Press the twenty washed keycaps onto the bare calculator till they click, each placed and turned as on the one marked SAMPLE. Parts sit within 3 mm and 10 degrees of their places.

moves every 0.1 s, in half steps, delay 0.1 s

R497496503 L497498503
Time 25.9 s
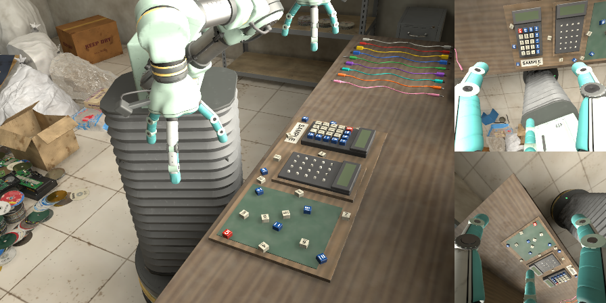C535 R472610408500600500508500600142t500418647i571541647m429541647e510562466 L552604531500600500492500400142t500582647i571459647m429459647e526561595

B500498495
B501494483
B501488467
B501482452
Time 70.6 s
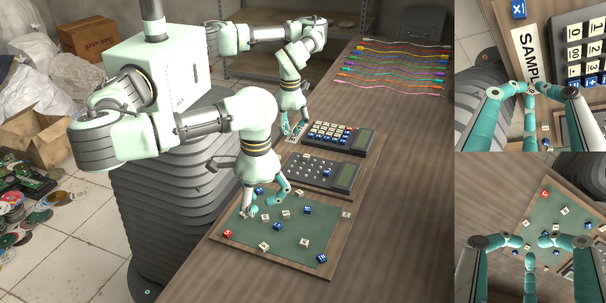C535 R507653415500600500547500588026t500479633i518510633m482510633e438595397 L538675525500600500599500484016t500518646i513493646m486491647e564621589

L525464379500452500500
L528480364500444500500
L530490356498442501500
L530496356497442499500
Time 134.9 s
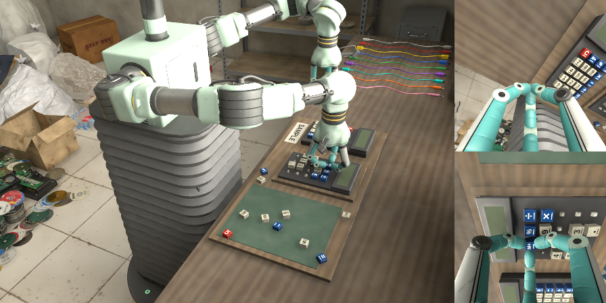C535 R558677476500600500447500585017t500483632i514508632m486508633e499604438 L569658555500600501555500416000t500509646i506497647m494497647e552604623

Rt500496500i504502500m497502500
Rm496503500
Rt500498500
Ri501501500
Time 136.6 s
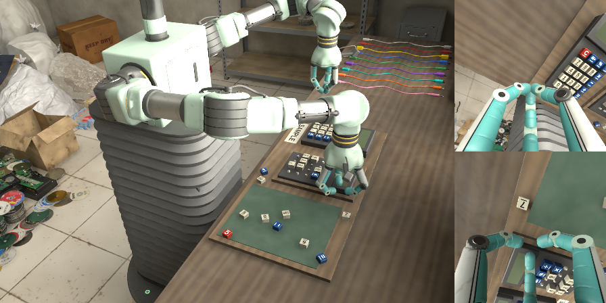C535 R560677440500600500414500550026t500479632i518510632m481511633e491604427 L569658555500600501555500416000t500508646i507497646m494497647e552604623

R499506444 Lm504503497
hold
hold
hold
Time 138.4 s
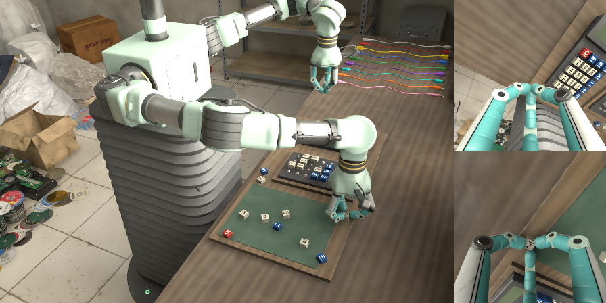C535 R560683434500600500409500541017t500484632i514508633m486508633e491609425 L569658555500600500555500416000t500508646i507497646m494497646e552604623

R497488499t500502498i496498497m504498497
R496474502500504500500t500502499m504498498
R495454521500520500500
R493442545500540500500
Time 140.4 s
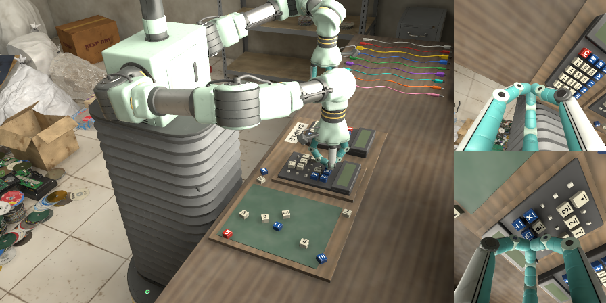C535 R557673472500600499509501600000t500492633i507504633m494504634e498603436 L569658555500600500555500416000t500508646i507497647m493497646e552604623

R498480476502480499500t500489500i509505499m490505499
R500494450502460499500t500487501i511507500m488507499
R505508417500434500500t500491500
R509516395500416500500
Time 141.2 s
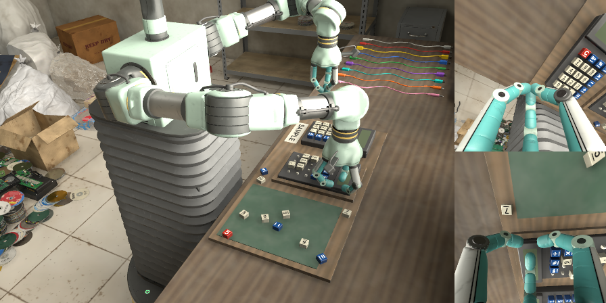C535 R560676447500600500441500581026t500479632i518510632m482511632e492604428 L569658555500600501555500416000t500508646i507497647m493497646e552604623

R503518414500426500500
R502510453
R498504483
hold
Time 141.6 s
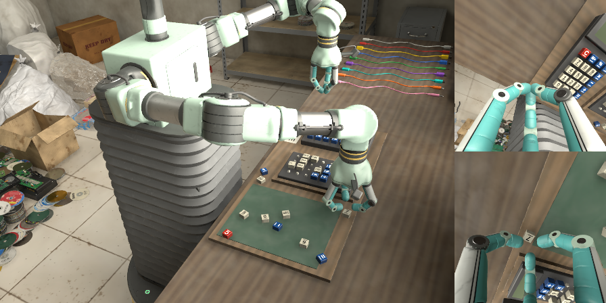C535 R561678436500600500418499558026t500479632i518510632m482511632e492606427 L569658555500600501555500416000t500508646i507497647m493497646e552604623

hold
hold
hold
R497508499
R497520499499500498500
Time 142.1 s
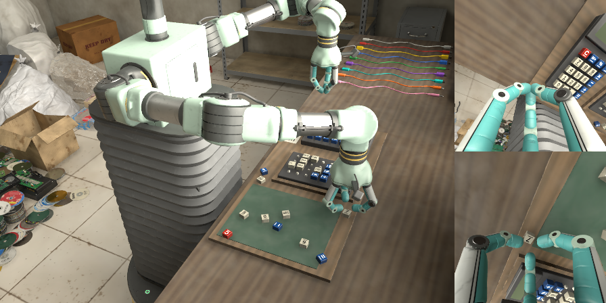C535 R561679436500600500418500558026t500479632i518510632m482511632e492606427 L569658555500600501555500416000t500508646i507497647m493497646e552604623

R497526499
R497524499t500505500i497498500m503498500 Lt500497499
R497514499i496498500m504498500 Lm505503498
Rt500505500i496498500
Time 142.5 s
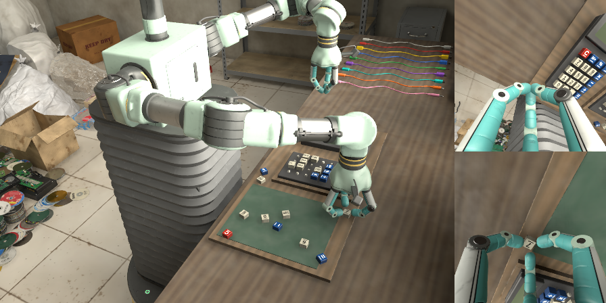C535 R561683435500600500418500557021t500483632i516509633m483510632e492609426 L569658555500600501555500416000t500509646i507497647m493497647e552604623

Rt500504500i496498500m504498500
Rt500504500i496497500m504498500 Lm505503497
Rt500500499i499499499m501499499
Rt500501498i496498497m504498497
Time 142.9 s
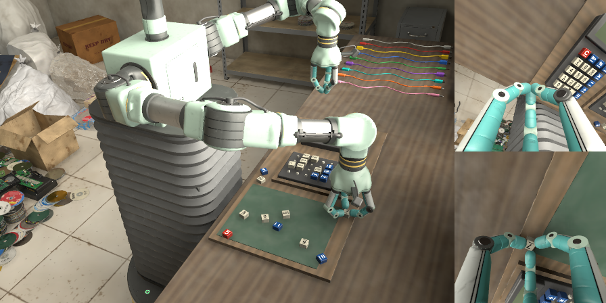C535 R561683436501600500418501557017t500485633i514508634m485509633e492609427 L569658555500600500555500416000t500509647i507498647m494497647e552604623

Rt500502497i495497496m504497496
R497498499i495498497m504498497
R496488500
R496474505500502500500t500502499
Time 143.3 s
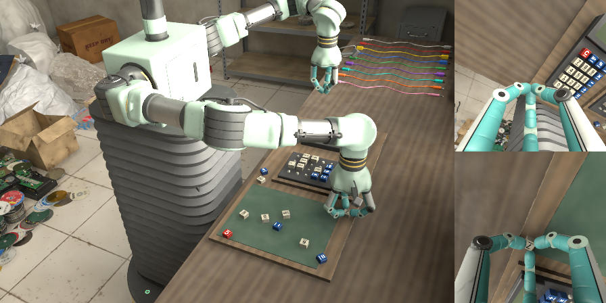C535 R561683436500600500418500557017t500484632i514508633m485508632e492609427 L569658555500600501555500416000t500509647i507498647m494497647e552604623

R493454524500520500500
R491440550500544500500
R489446584500572500500
R487464610500592500500
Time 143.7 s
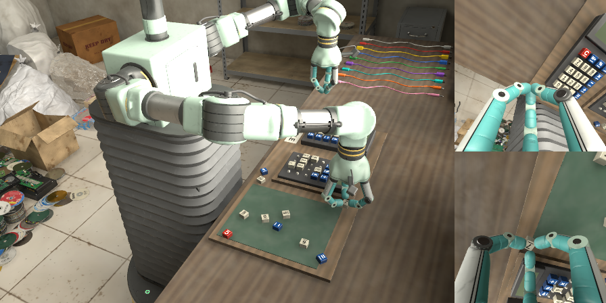C535 R560675444500600499435501576017t500484632i514508633m485508632e492604427 L569658555500600501555500416000t500509647i507498647m494497647e552604623

R486480624502604499500
R484490629502610499500
R484496629502614499500
R483502632502614499500
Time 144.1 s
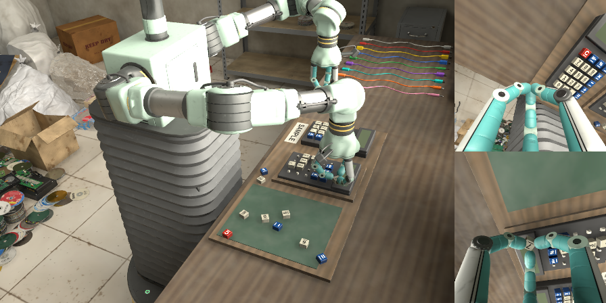C535 R559673462501600500483500598017t500484632i514508633m485508632e495602432 L569658555500600500555500416000t500509647i507498647m494497647e552604623

R483502632500614500500
R484500625503608501500
R487500589503578501500
R492500548502546499500
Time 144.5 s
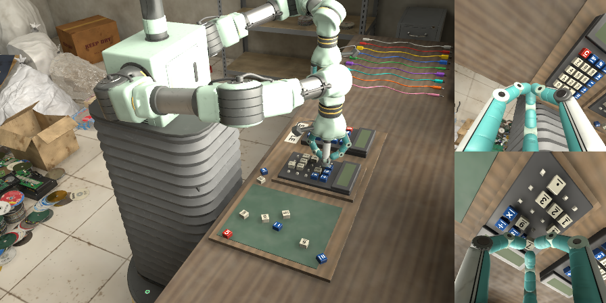C535 R556674484500600500543500590017t500484632i514508633m485508632e500604440 L569658555500600500555500416000t500509647i507498647m494497647e552604623

R495500516500518500500
hold
hold
hold
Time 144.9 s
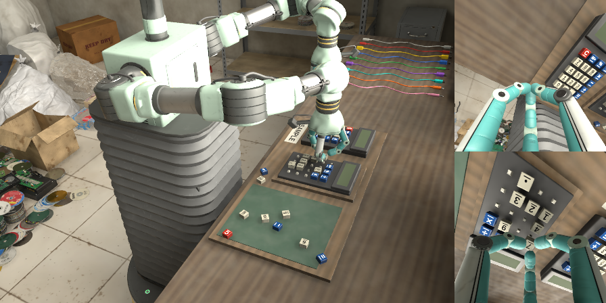C535 R556674485500600500547500588017t500484632i514508633m485508632e501604441 L569658555500600501555500416000t500509647i507498647m494497647e552604623

hold
R496504500
R496512500
R496516500502502499500
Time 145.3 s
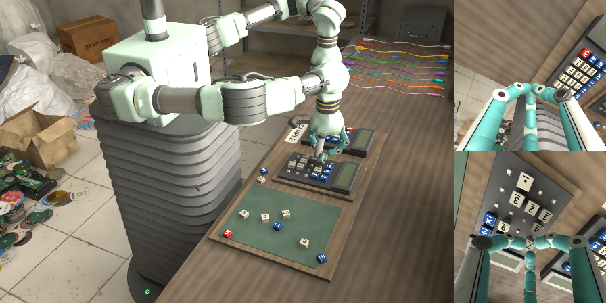C535 R556675485500600500547500588017t500484632i514508633m485508632e501605441 L569658555500600500555500416000t500509647i507498647m494497647e552604623

R496516500t500501499i497498497m503499498
R496510500t500501500i499499499m501499499
Rt500499500i501500500m499500500
R497500499t500498500i502501500m498501500
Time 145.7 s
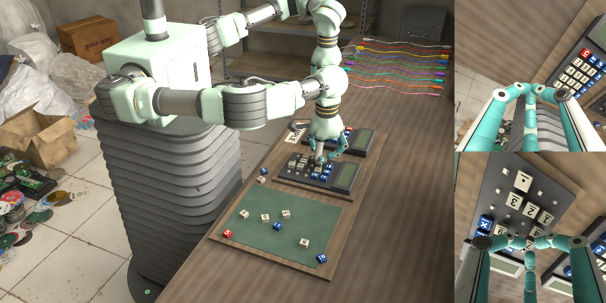C535 R556677485500600501548499588017t500484632i514508632m485508632e501606441 L569658555500600501555500416000t500509647i507498647m494497647e552604623

Rt500496500i503502500m497502500
Rt500496500i504503500
hold
hold
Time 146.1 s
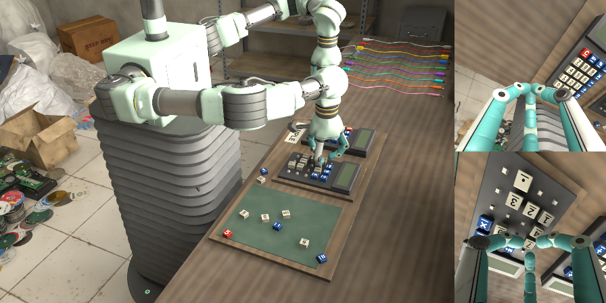C535 R556678485500600501548499588026t500480632i518511632m482510632e501607441 L569658555500600501555500416000t500509647i507498647m494497647e552604623

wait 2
R497486499498500501500 Li495503497
R493476499498498501500
R474476494498490501500
R448486488500478500500
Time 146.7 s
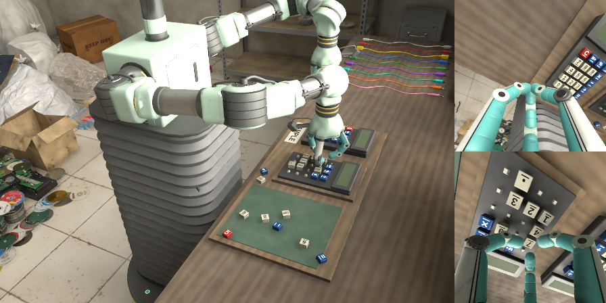C535 R556676485500600500547500588026t500480632i519511632m482510632e501605441 L569658555500600501555500416000t500509647i507498647m494497647e552604623

R418498479500466500500
R396504473500456500500
R382504469500450500500
R377502467500446500500
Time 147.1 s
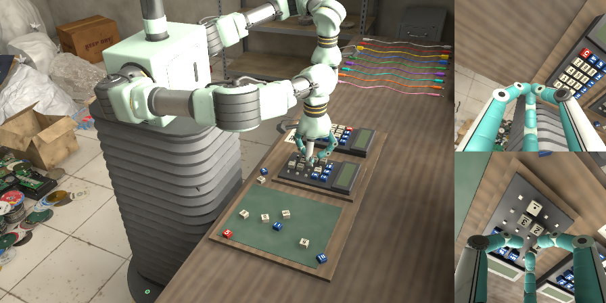C535 R543675482500600500530500595026t500480632i519511632m482510632e494603430 L569658555500600500555500416000t500509647i507498647m494497647e552604623

R375502468500446500500
R374504469501446502500
R374508469501446502500
R381510470499450503500
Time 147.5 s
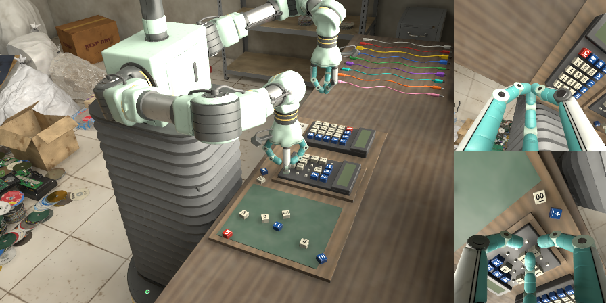C535 R524676476501600500500500600026t500480632i519511632m482510632e483601419 L569658555500600500555500416000t500509647i507498647m494497647e552604623

R412508477498464501500
R450506488500480500500
hold
R495502498
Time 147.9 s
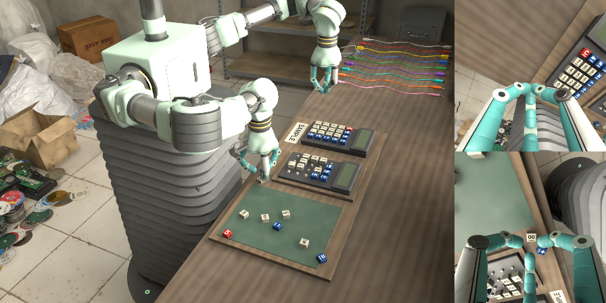C535 R511678473501600500480501598026t500480632i519511632m482510632e477601414 L569658555500600500555500416000t500509647i507498647m494497647e552604623

R497500499
hold
hold
R497508499
R496520497501500502500
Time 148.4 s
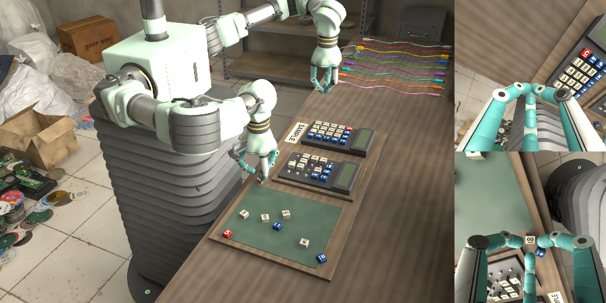C535 R510678473500600500480500598026t500480632i519511632m482510632e477601414 L569658555500600501555500416000t500509647i507498647m494497647e552604623

R496526497
R497524499t500505500i497498500m503499500
R497516499i496498500m504498500
Ri496498500
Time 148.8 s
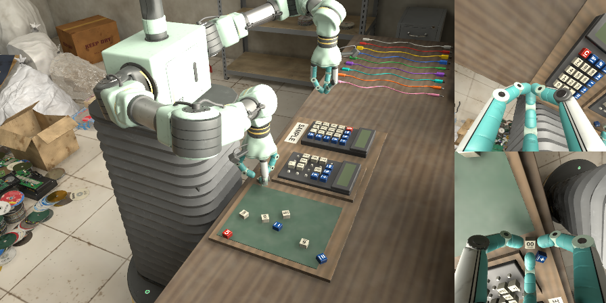C535 R510683473499600500480500598021t500483632i517510632m484509632e478604413 L569658555500600501555500416000t500509647i507498647m494497647e552604623

Rt500504500i496498500m504498500
Ri496498500m504498500
Rt500499500i499500500m501500500
Rt500501498i497498497m503498497
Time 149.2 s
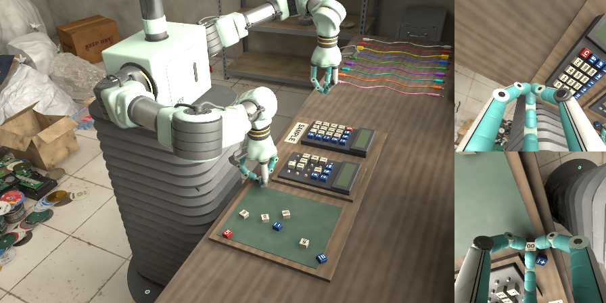C535 R510683473499600500480500598017t500485633i515509633m486508633e478605413 L569658555500600500555500416000t500509647i507498647m494497647e552604623

Rt500502497i496497496m504497496
R497496499i496497497m503498497
R497486499
R500472500500496500500m503498498
